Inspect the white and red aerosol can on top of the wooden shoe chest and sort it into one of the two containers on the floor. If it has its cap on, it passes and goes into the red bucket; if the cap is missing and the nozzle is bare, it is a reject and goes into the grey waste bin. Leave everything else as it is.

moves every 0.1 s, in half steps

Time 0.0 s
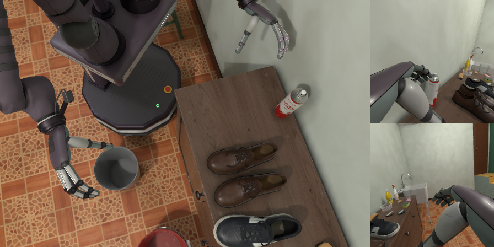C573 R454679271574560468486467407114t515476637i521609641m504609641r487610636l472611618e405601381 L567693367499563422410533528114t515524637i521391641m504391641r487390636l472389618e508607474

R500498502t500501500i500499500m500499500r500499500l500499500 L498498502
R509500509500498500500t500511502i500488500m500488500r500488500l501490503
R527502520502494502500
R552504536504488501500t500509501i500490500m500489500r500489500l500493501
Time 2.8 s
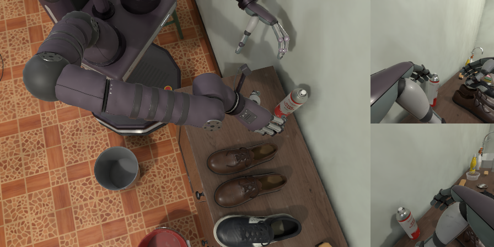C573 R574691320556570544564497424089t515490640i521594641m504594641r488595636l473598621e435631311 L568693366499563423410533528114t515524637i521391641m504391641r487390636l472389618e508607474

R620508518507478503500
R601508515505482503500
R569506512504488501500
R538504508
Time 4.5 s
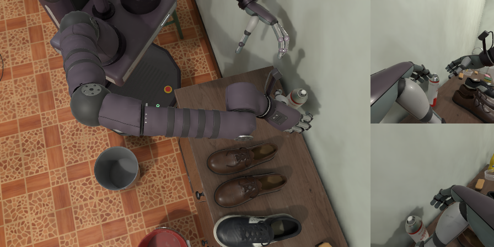C573 R591693323550570552572500431089t515490640i521594641m504594641r488595636l473597621e453650303 L567693367499563423410533528114t515524637i521391641m504391641r487390636l472389618e508607474

R517522518t500501500r500497500l500497500
R527536528t500507501i500497500m500498500
R534546535t500505500i500496500m500495500r500496500l500497500
R537552541i500495500m500495500r500497500l500497500
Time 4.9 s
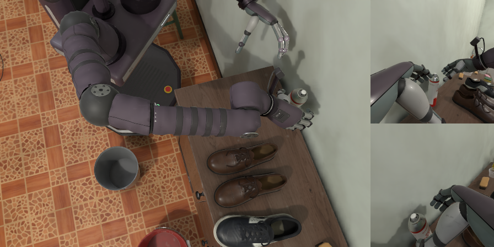C573 R595699327549570552573500431080t515495640i521591641m504591641r488591636l473594621e457652304 L568693367499563423410533528114t515524637i521391641m504391641r487390636l472389618e508607474

R539554542t500505500m500498500r500495500l500495500
R535552541t500518500i500490499m500495499r500496500
R532546537t500504500i500495500m500495500r500495500l500496500
R525538529498500500500t500499499i500496500m500495500r500496500l500496500
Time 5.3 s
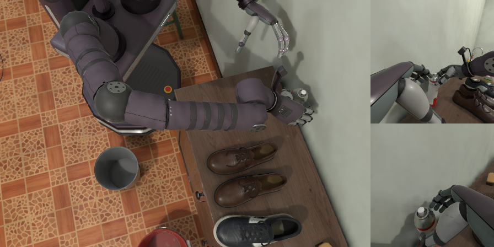C573 R601707333549569552573500431064t515505640i521583640m504585640r488585636l473588621e465654307 L568693367499563423410533528114t515524637i521391641m504391641r487390636l472389618e508607474

R520528523t500499500i500498500m500499500
Rt500508500i500494500m500499500
Rt500501500i500499500m500499500
R500500502t500495500i500502500
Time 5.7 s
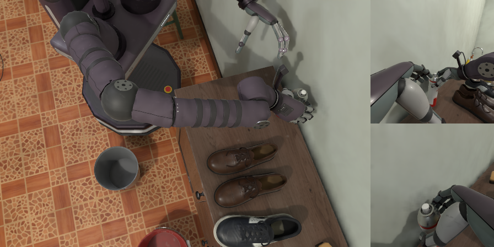C573 R603710335549570552573500431060t515506640i521580640m504583640r488584636l473586621e468655309 L568693367499563423410533528114t515524637i521391641m504391641r487390636l472389618e508607474

Rt500501500i500494500m500494500r500494500l500495500
R498498502t500510500i500488500m500488500r500488500l500489500
Ri500488500m500488500r500488500l500489500
Rt500499500i500499500m500498500r500494500
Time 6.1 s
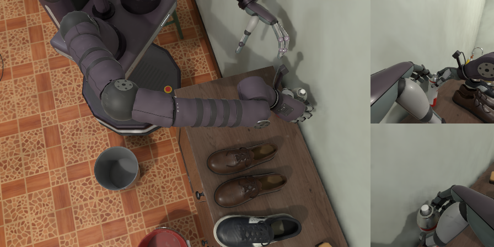C573 R603710335549570552573500431052t515507640i521573641m504575641r488571636l473575621e468655309 L568693367499563423410533528114t515524637i521391641m504391641r487390636l472389618e508607474

Rt501511499i499494498m500499499
Rt502527496i499487496m500496498
Rt503537492i499481494m500492497r500495499
Rt502534493i499480494m500491497r500494498
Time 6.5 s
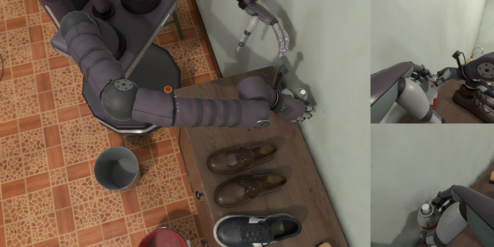C573 R603710335549570552573500431049t516511640i521574641m504576640r487572636l473574621e468655309 L568693367499563423410533528114t515524637i521391641m504391641r487390636l472389618e508607474

Rt502536491i499475493m500486496r501493498l500496500
Rm500487497
Ri499476493
Rt501537491
hold
R498486500
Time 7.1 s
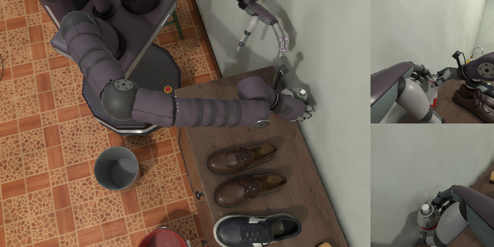C573 R603710335549570552573500431049t516510640i521573641m504575640r488571636l473570621e468655309 L568693367499563423410533528114t515524637i521391641m504391641r487390636l472389618e508607474

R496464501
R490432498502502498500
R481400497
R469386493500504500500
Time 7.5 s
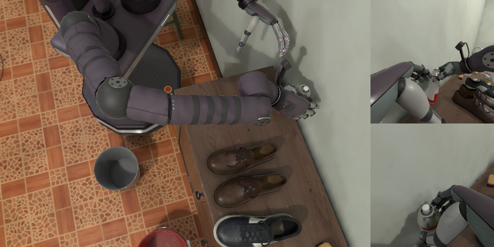C573 R602700335550569552572500431049t515510640i521573641m503575640r488571636l473570621e466652309 L568693367499563423410533528114t515524637i521391641m504391641r487390636l472389618e508607474

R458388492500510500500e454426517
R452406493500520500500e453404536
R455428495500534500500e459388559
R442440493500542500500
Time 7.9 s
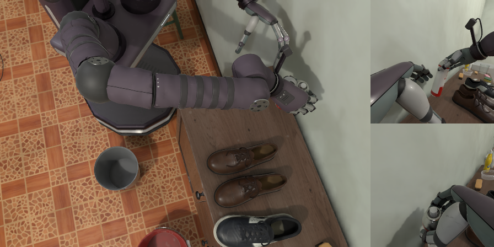C573 R595685333556569545563500422016t516531636i520557636m504567638r488569635l473570621e459638313 L567693367499563423410533528114t515524637i521391641m504391641r487390636l472389618e508607474

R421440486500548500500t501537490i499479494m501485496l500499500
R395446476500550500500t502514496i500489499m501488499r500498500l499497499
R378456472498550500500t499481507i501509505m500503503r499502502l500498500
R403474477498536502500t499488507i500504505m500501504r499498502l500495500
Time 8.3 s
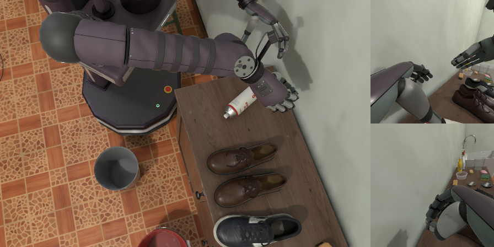C573 R580677329567569529540500408008t516535637i521556639m504561639r488566636l473567621e446619327 L567693367499563422410533528114t515524637i521391641m504391641r487390636l472389618e508607474

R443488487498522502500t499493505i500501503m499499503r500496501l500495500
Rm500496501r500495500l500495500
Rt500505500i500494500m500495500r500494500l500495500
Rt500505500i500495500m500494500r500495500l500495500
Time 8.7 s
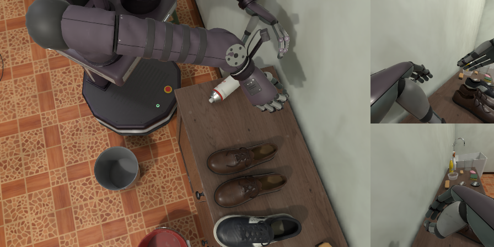C573 R576677327568569524534500406004t515535640i521552641m504556641r488559636l473560621e441615331 L568693367499563423410533528114t515524637i521391641m504391641r487390636l472389618e508607474

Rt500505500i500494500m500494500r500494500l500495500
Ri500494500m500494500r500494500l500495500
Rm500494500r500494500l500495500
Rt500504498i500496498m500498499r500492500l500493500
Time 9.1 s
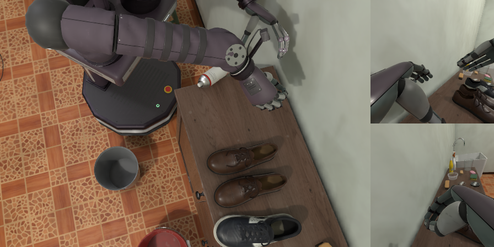C573 R576677327568570524534500406000t515537640i521548642m504548641r488551636l472553621e441615331 L568693367499563423410533528114t515524637i521391641m504391641r487390636l472389618e508607474

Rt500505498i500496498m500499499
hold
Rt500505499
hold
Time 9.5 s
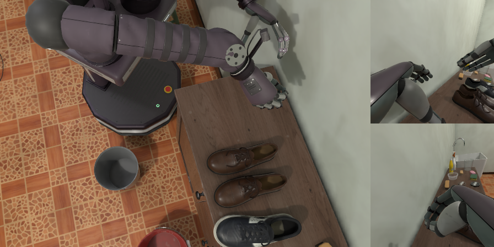C573 R576677327567570524534500406000t515538640i522547641m504548640r488546636l473549621e441615331 L568693367499563423410533528114t515524637i521391641m504391641r487390636l472389618e508607474

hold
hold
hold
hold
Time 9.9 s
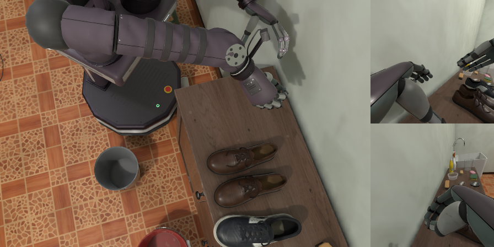C573 R576677327567570524534500406000t515538640i522548641m504548640r488546636l473549621e441615331 L568693367499563423410533528114t515524637i521391641m504391641r487390636l472389618e508607474

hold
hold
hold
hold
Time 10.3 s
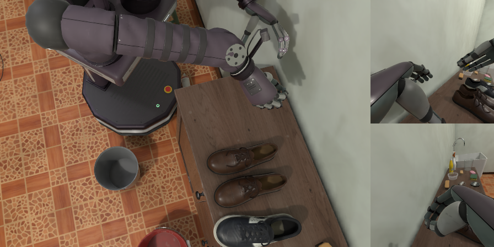C573 R576677327567570524534500406000t515538640i522548641m504548640r488546636l473549621e441615331 L568693367499563423410533528114t515524637i521391641m504391641r487390636l472389618e508607474

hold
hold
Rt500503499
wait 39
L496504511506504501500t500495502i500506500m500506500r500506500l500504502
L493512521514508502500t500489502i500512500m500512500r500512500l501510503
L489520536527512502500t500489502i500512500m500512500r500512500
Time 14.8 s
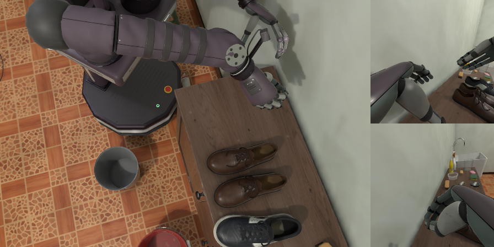C573 R576677327567570524534500406000t515538640i522547641m504548640r488546636l473549621e441615331 L567694368497565424410531531106t515519639i521398641m504397640r487397636l472395621e507607475

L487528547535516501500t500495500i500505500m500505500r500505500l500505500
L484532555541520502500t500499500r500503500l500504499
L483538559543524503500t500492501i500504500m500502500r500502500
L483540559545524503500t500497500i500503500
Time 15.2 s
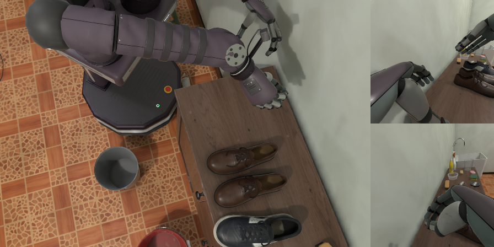C573 R576677327567570524534500406000t515538640i522547641m504548640r488546636l473549621e441615331 L565700376489579440414523545092t515511640i521404641m504403640r488404636l473402620e504606478

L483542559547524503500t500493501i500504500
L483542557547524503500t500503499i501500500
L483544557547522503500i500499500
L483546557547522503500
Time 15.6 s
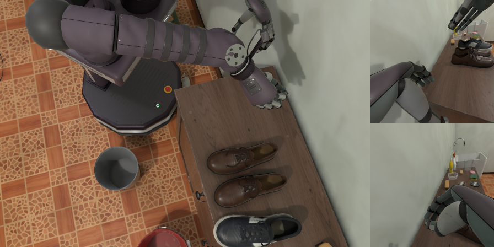C573 R576677327567570524534500406000t515538640i522547641m504548640r488546636l473549621e442615331 L561708387481591464421507560089t515510640i521406641m504405641r488404636l473403620e502605478

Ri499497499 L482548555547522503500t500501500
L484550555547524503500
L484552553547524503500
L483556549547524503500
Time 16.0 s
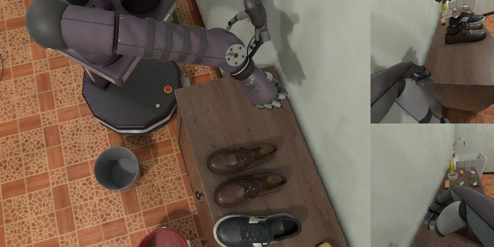C573 R576677327567570524534500406000t515538640i521548642m504548640r488546636l473549621e442615331 L559716397477597492429489570090t515511640i521406641m504405641r488404636l473403620e504606476

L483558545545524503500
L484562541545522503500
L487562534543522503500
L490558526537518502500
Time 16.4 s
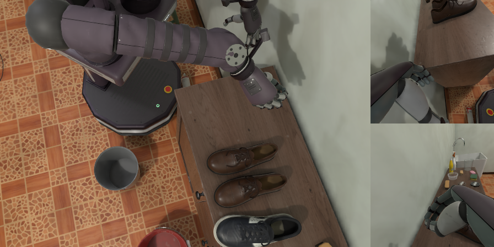C573 R576677327567570524534500406000t515538640i521548642m504548640r488546636l473549621e442615331 L556726405475595519439469573090t515511640i521406641m504405641r488404636l473403620e509607469

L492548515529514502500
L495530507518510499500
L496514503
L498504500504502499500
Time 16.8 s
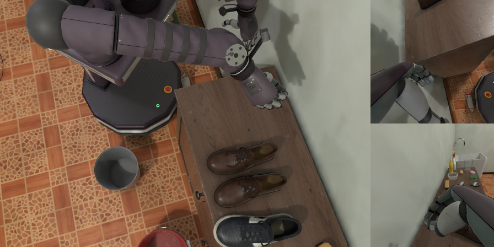C573 R576677327567570524534500406000t515538640i521548642m504548640r488546636l473549621e441615331 L556732408476591533444460572090t515511640i521406641m504405641r488404636l473403620e512609463

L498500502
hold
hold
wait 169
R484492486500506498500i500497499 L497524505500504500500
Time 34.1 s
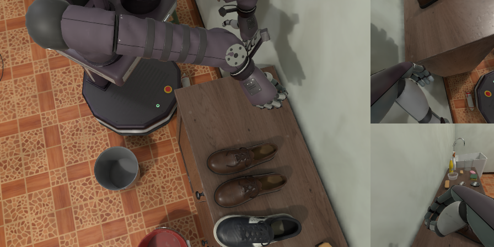C573 R575677327568570524534500406000t515538640i521548642m504548640r488546636l473549621e441615331 L556733408476591533444459572090t515511640i521406641m504405641r488404636l473403620e512609463

R467484471500512498500t500492501i501508501m500510502r499511502l499510502 L494550511502508502500
R443474446500520498500t500471501i502527501m500528502r499526502l499527503 L491586518503514504500
R424466431500526498500t500458500i500533500m500531500r499537500l499539500 L487610522503516504500
R410462419500532498500t500466498i499530498m500528498r501527498l501529498 L486628528501518506500
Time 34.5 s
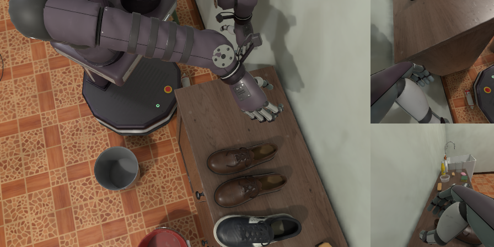C573 R567673318571569516523499403059t515503641i522578642m504578641r486579638l471584623e435611334 L555747411477590537450457575090t515511640i521406641m504405641r488404636l473403620e518612457

R402458414500534498500t500484498i498517498m500516499 L482636529501518506500
R397458413500536498500r501507499l501505498 L481640531499518508500
R394456415500536498500 L479640532497516509500
R392456416500536498500 L477640536493514507500
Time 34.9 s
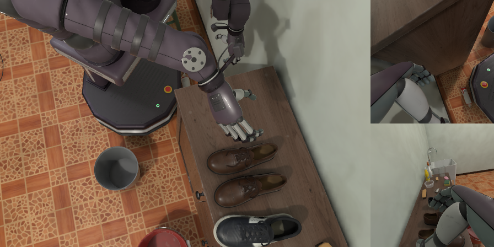C573 R551666303574568502504499400080t515495640i521589641m504589641r488590636l473592620e424606343 L551769415476589539460455580090t515511640i521406641m504405641r488404636l473403620e527622442

R392454418500536500500 L475638536489510508500
R390454420500536500500 L470636539483506509500
R389454422500536500500 L464634542479500507500
R387454427500536498500 L456632545471494507500
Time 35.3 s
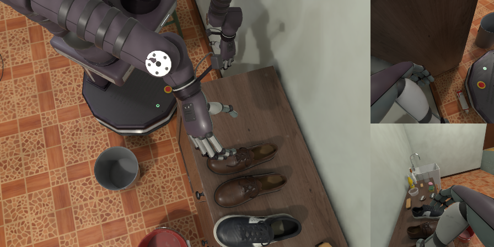C573 R533659289573567487483499401080t515495640i521589641m504589641r488590636l473593620e415603353 L546792421472591531465460585090t515511640i521406641m504405641r488404636l473403620e535638426

R385452427500536498500 L451628546462488506500
R386452431500536498500 L446622545458484503500
R384452433500536498500 L444620545453484499500e583668542
R383452435498536498500 L444620545452488493500
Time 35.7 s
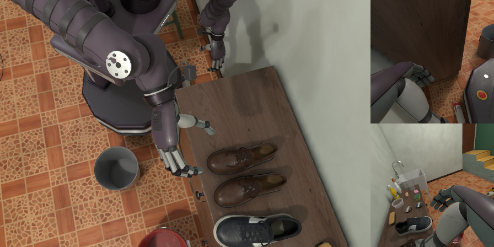C573 R515652276570566473464500407080t515495640i521589641m504589641r488590636l473593620e409602362 L538812427469595508459479589090t515511640i521406641m504405641r488404636l473403620e548662426

R381452436498536498500e481496549 L447624551452494489500
R379452440498536498500 L452626558451502485500
R378452442500538498500 L458624569453508483500
R376452446500538498500 L463612585453512485500e513684636
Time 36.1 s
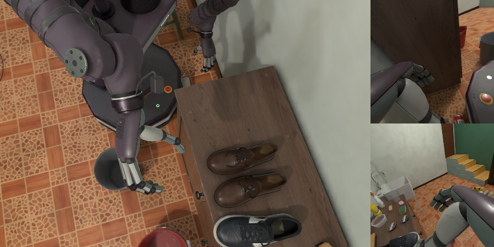C573 R495644266564565459446500416080t515495640i521590641m504589641r488590636l473593620e405602370 L531832435477596483460506591090t515511640i521406641m504405641r488404636l473403620e557693441

R377452448500536498500 L465594599452512489500e492670643
R377452452500536498500 L466570607450508494500e476648645
R382456458500534498500 L468548606453504497500
R399462465500530498500 L472530593460502500500
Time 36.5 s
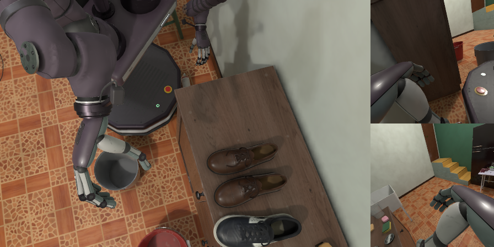C573 R476637257555564447430500428080t515495640i521590641m504589641r488590636l473593620e404601375 L526844450479589460464531588090t515511640i521406641m504405641r488404636l473403620e555718463

R419470474500524498500 L477518574468500501500
R447480484 L483510547478500501500
L492504526
hold
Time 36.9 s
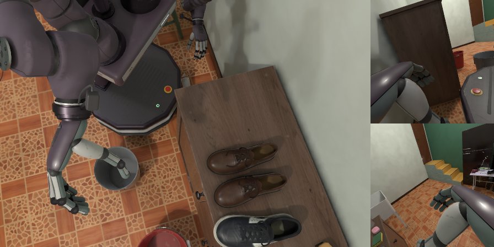C573 R467634254551564443425501434080t515495640i521590641m504589641r488590636l473593620e403602376 L524845457478583449464542584090t515511640i521406641m504405641r488404636l473403620e550728475

hold
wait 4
R498500498
hold
hold
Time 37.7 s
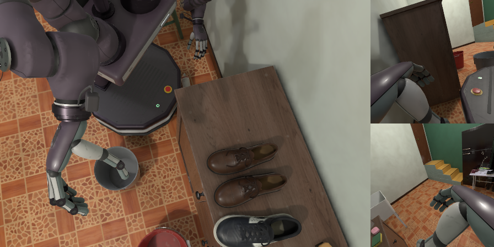C573 R467634254551564443425501434080t515495640i521590641m504589641r488590636l473593620e403601376 L524845457478583449464542584090t515511640i521406641m504405641r488404636l473403620e550728476

R498502500 L498502500
R498508500e504508501 L498508500e500508498
R498518500e504518501 L498516500e502518498
R498528500e504530501 L498526500e502528498
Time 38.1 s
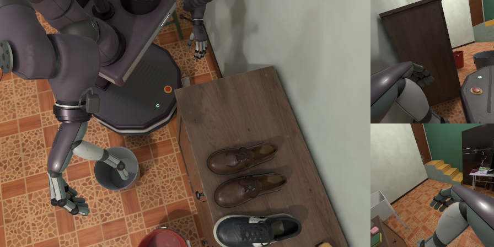C573 R467636254551564443425501434080t515495640i521590641m504589641r488590636l473593620e404602377 L524847457478583449464542584090t515511640i521406641m504405641r488404636l473403620e550729476

R498538500e502542500 L500538500e502538500
R500548500e500550500 L500548500e500550500
R500558502e500554500 L500560500e498560500
R500566502e500556500 L500566500e494564503
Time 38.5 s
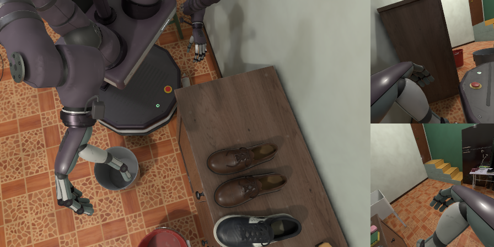C573 R467644254551564443425501434080t515495640i521590641m504589641r488590636l473593620e404610377 L524855457478583449464542584090t515511640i521406641m504405641r488404636l473403620e550736476

R498566500e500556500 L498566500e494564503
R498560500e500556500 L498560500e498560500
R496556501e500556500 L498556500e500556500
R498554500e500556500 L500556500e500556500
